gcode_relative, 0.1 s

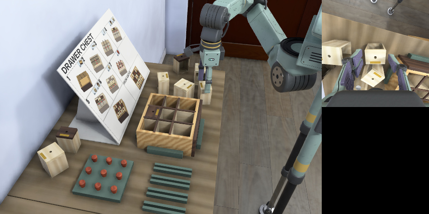R 490 106 82, 0 0 -100, -51 86 0, 65. Base. Camera 211 954 720, 36 -67 -65, -88 -48 0

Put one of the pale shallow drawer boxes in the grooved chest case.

G91 G1 X0.0 Y0.0 Z0.0 A0.0 B0.0 C0.3 S65.2
